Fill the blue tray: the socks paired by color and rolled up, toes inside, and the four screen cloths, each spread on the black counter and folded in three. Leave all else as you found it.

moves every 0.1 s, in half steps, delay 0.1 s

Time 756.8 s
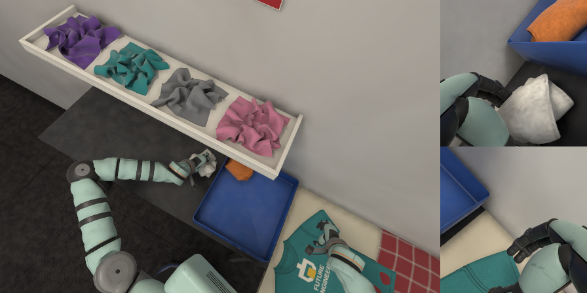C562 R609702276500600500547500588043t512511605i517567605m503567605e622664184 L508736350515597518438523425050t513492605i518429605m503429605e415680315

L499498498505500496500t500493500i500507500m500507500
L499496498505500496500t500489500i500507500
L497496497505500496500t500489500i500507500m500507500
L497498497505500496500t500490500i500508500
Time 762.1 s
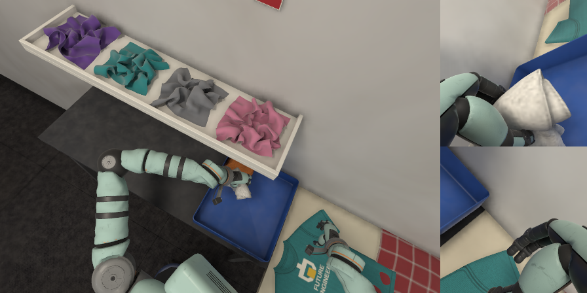C562 R609702276500600500547500588043t512511605i517567605m503567605e622665184 L547708319518598504404518480020t513476605i518444606m503444605e443668321

L550512484498520501500
L552510493500518500500
L552506503500516500500
L550506507500514500500
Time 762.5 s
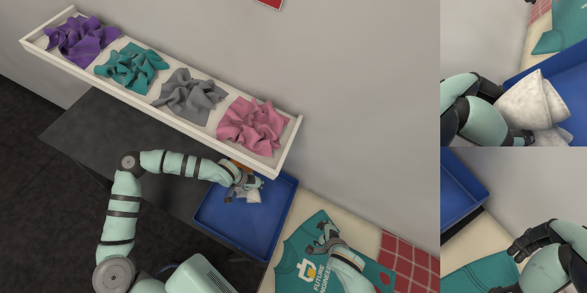C562 R609702276500600500547500588043t512511605i517567605m503567605e622665184 L557711318516599501402516493020t513476605i518444606m503444605e452671322

L550506507502514499500
L552504509503514500500
L552504509501514502500
L552504509500514500500
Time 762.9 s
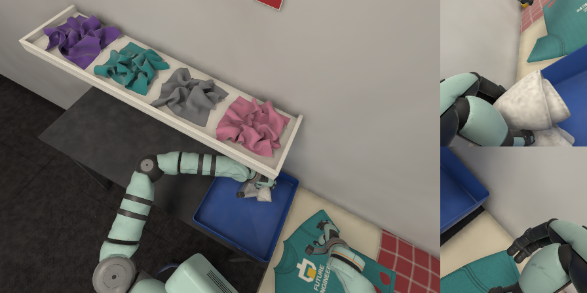C562 R609702276500600500547500588043t512511605i517567605m503567605e622665184 L569713320515599499401515504020t513476605i518444606m503444605e465676321

L552506509500514500500
L550504507501514502500
L548504507503512500500
L527502504502506499500
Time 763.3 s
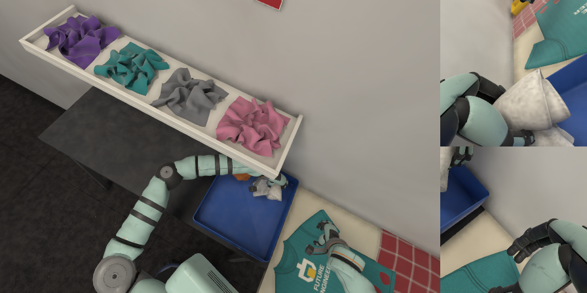C562 R609702276500600500547500588043t512511605i517567605m503567605e622665184 L581714322513599497402513515020t513476605i518444606m503444605e479681317

L506498500
L497494500502500499500
hold
L496496498
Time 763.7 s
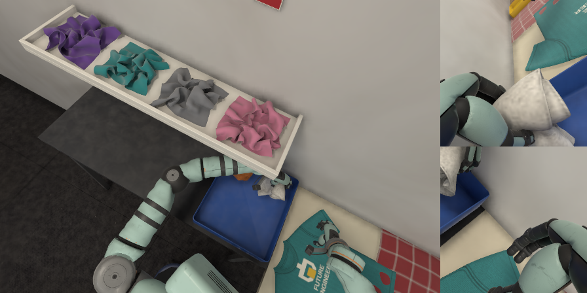C562 R609702276500600500547500588043t512511605i517567605m503567605e622665184 L584715322514599498402514517020t513476605i518444606m503444605e484682314

hold
hold
hold
hold
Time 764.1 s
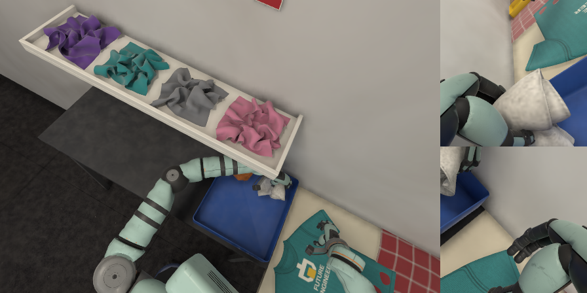C562 R609702276500600500547500588043t512511605i517567605m503567605e622665184 L584715322514599498402514517020t513476605i518444606m503444605e484682314

hold
hold
hold
hold
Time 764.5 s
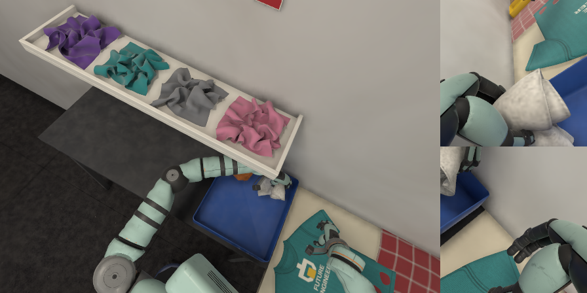C562 R609702276500600500547500588043t512511605i517567605m503567605e622665184 L584715322514599498402514517020t513476605i518444606m503444605e484682314

hold
hold
hold
hold
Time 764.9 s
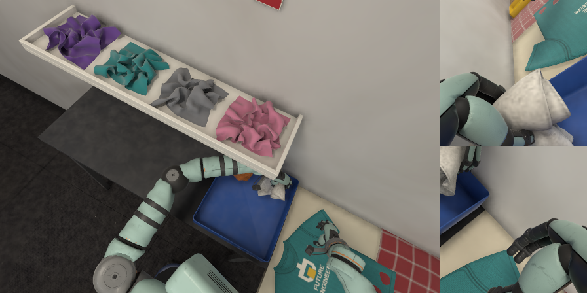C562 R609702276500600500547500588043t512511605i517567605m503567605e622665184 L584715322514599498402514517020t513476605i518444606m503444605e484682314

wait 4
L509492495498500491500
L522488492497498484500
L525486489497496481500
L525486489497496481500
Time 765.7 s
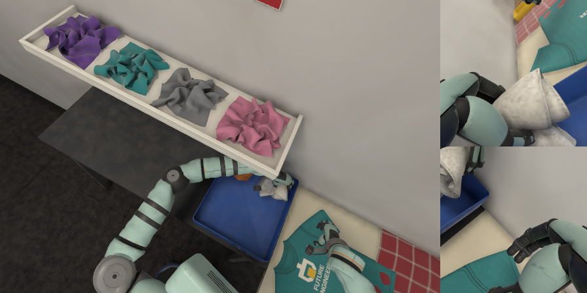C562 R609702276500600500547500588043t512511605i517567605m503567605e622665184 L587714321519598497403519516020t513476605i518444606m503444605e485684314

L526486491497498481500
L524488491499498483500
L510500494498498488500
L499512498
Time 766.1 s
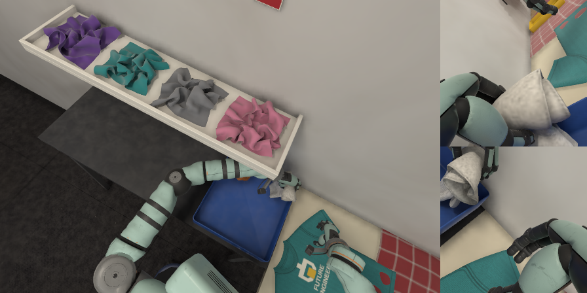C562 R609702276500600500547500588043t512511605i517567605m503567605e622665184 L593711320532595495406532513020t513476605i518444606m503444605e486686313

L494516500
L493516501
L484512503e493506504
L475506508501502502500e484502509
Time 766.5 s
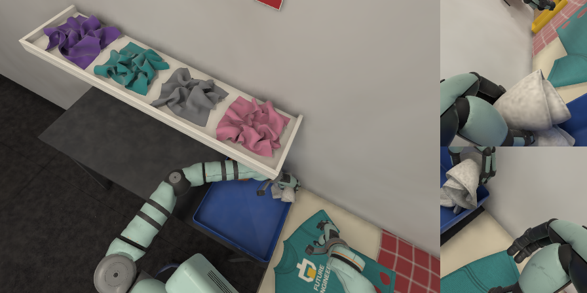C562 R609702276500600500547500588043t512511605i517567605m503567605e622665184 L594715320534594495407534513020t513476605i518444606m503444605e485689314

L469500510
L469502510500502503500
L469500510500502503500
L469500510500504503500
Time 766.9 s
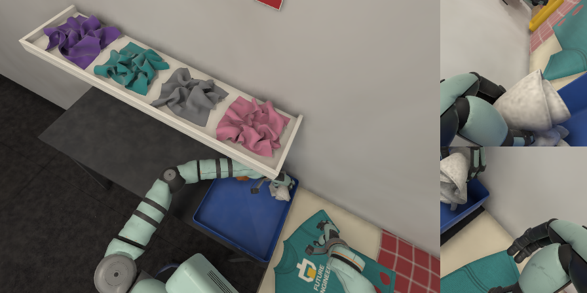C562 R609702276500600500547500588043t512511605i517567605m503567605e622665184 L587717322532595495407533514020t513476605i518444606m503444605e479689317

L471500509
L471502509500502503500
L475506511501502504500
L478508508502504509500
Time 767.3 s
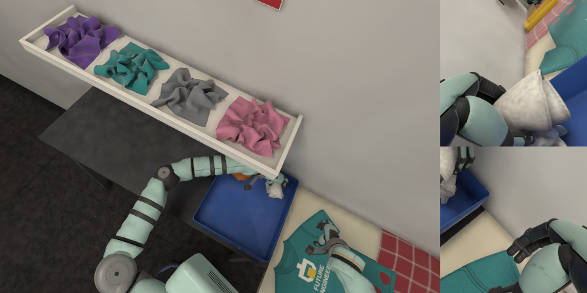C562 R609702276500600500547500588043t512511605i517567605m503567605e622665184 L581718325530595495406531516020t513476605i518444606m503444605e475690319

L480510507502504509500
L481510508502504509500
L479510510502502509500
L481508508502502509500
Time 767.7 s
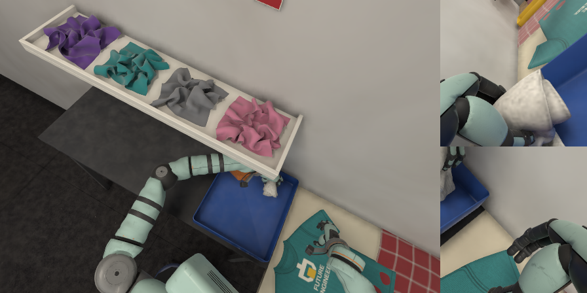C562 R609702276500600500547500588043t512511605i517567605m503567605e622665184 L578721327525597495405525519020t513476605i518444606m503444605e474691319

L485504504
L493498501500500503500
hold
hold
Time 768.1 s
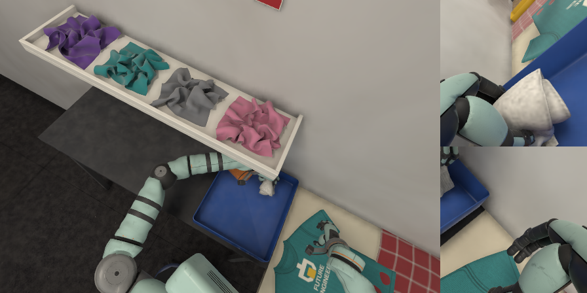C562 R609702276500600500547500588043t512511605i517567605m503567605e622665184 L575723328520598496404521520020t513476605i518444606m503444605e474690319

hold
hold
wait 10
L487492500
L477488504
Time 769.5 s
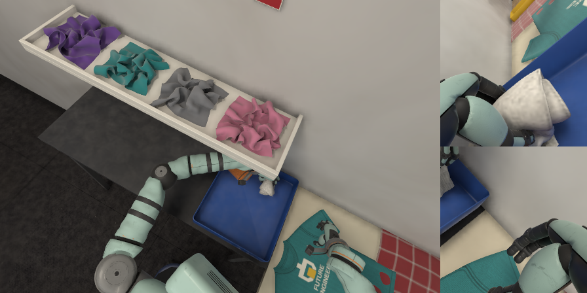C562 R609702276500600500547500588043t512511605i517567605m503567605e622665184 L575722328520598496404521520020t513476605i518444606m503444605e473690320

L474486506
L474486506
L473486505
L473486505
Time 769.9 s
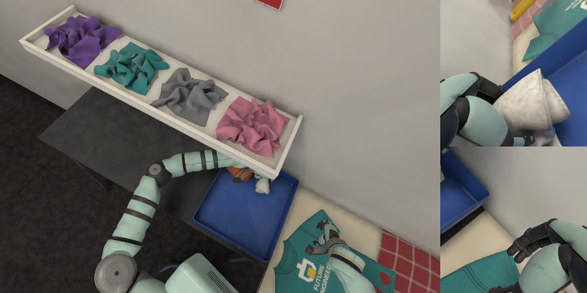C562 R609702276500600500547500588043t512511605i517567605m503567605e622665184 L569720330520598496404521520020t513476605i518444606m503444605e468689321

L475486505
L477488506e486494502
L477488506
L477488506
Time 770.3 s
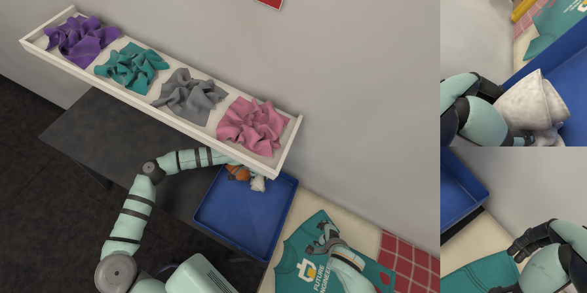C562 R609702276500600500547500588043t512511605i517567605m503567605e622664184 L565718332520598496404521520020t513476605i518444606m503444605e463687322

L484492503
hold
hold
hold
hold
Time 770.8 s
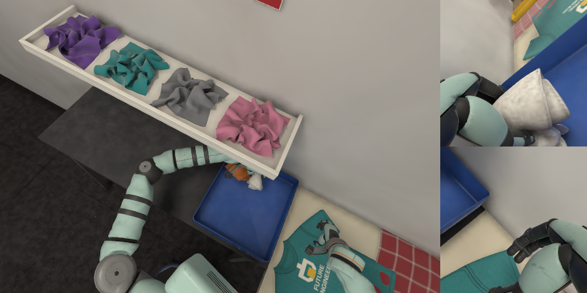C562 R609702276500600500547500588043t512511605i517567605m503567605e622664184 L563717332520598496404521520020t513476605i518444606m503444605e462687322

L488492505500502497500
L481488511500504494500
L479488515499504493500
L479490515498502494500
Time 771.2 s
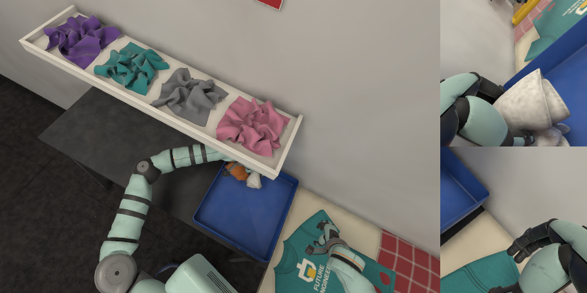C562 R609702276500600500547500588043t512511605i517567605m503567605e622664184 L560716334523597495405524522020t513476605i518444606m503444605e459689323

L480488514498502494500
L479488512498504494500
L473490515499504496500
L469490516499504496500
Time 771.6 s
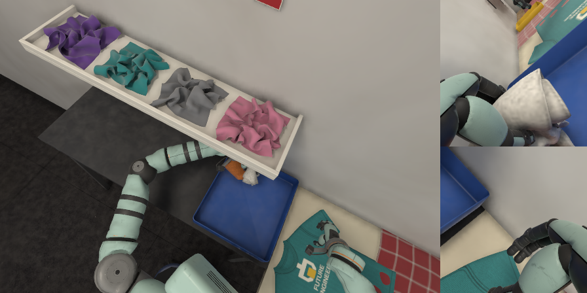C562 R609702276500600500547500588043t512511605i517567605m503567605e622664184 L556714338527596493407528523020t513476605i518444606m503444605e455690323

L468490514499504496500
L469492513499504496500
L480492507
hold
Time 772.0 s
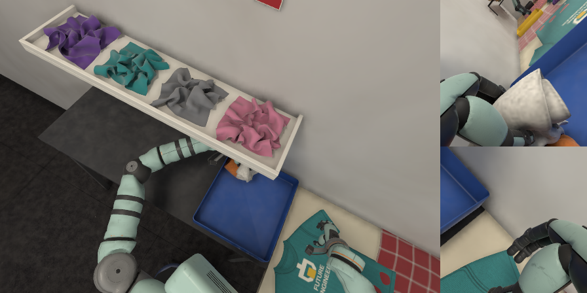C562 R609702276500600500547500588043t512511605i517567605m503567605e622664184 L550713341529595492408531526020t513476605i518444606m503444605e452691323

L499496498
hold
hold
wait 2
L508502494
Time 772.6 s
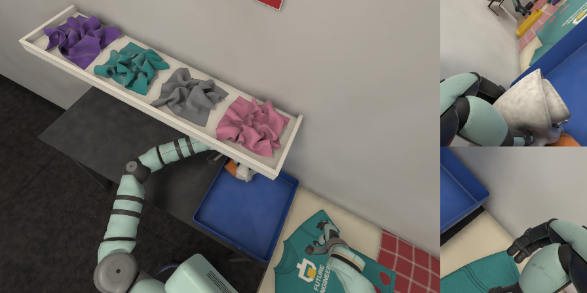C562 R609702276500600500547500588043t512511605i517567605m503567605e622664184 L550713341529595492408531526020t513476605i518444606m503444605e451691323

L519506489501500502500
L524508485
L522508486501500502500
L522508486501500504500
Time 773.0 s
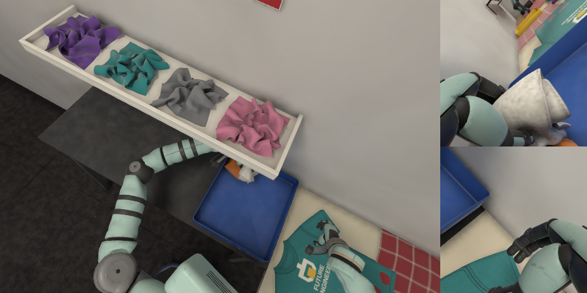C562 R609702276500600500547500588043t512511605i517567605m503567605e622664184 L555715339528596492408530526020t513476605i518444606m503444605e456692323

L521508488e529496497
L521510488503500503500e526496497
L519514489503500503500
L517516489502500506500
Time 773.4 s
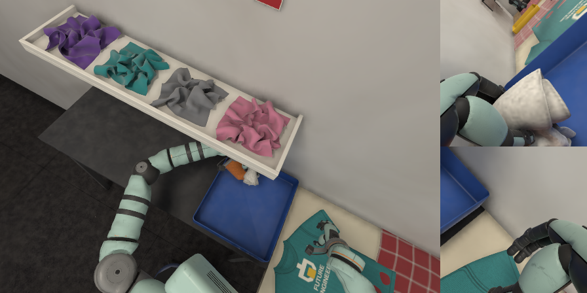C562 R609702276500600500547500588043t512511605i517567605m503567605e622665184 L560718336525596493407526526020t513476605i518444606m503444605e461691323

L517514489502500506500
L518514490502500506500
L518514490502500506500
L514514491504500507500
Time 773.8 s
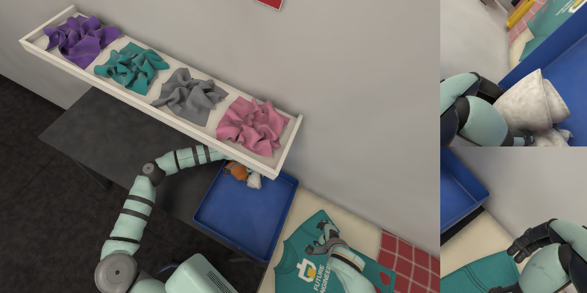C562 R609702276500600500547500588043t512511605i517567605m503567605e622665184 L564721335521598494406522527020t513476605i518444606m503444605e465691322

L512514493503500510500
L515514493503500510500
L514514491503500510500
L512514493505500512500
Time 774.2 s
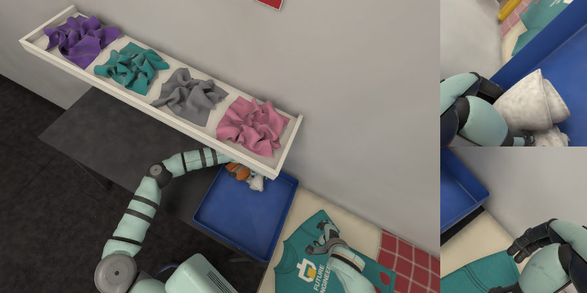C562 R609702276500600500547500588043t512511605i517567605m503567605e622665184 L568726333513599496405514527020t513476605i518445606m503444605e472691320

L510512494503500510500
L506506495502500506500
hold
hold
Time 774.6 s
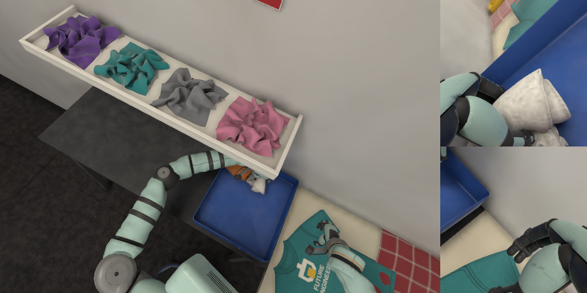C562 R609702276500600500547500588043t512511605i517567605m503567605e622665184 L570729332507600498404507528020t513476605i518445606m503444605e476690318

hold
hold
L497500500502500509500
L497504500504500515500
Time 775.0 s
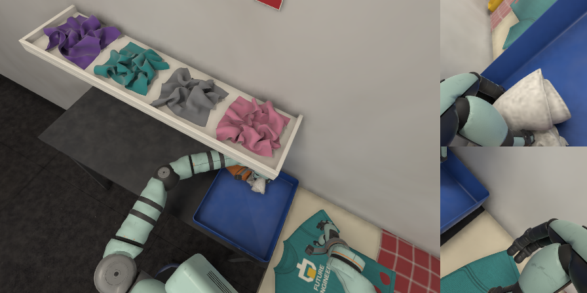C562 R609702276500600500547500588043t512511605i517567605m503567605e622665184 L570729332507600498404507527020t513476605i518445606m503444605e476690318

L496504498506500516500
L494504500504500517500
L494502500504500517500
L494504500506500516500
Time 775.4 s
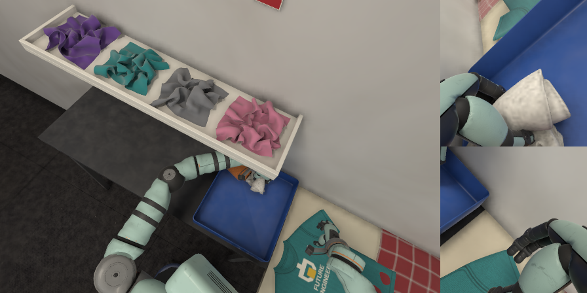C562 R609702276500600500547500588043t512511605i517567605m503567605e622665184 L569730333493600502404493528020t513476605i518445606m503444605e483687315

L496504498506500516500
L496502498506500513500
L496504498505498512500
L496504498503498510500
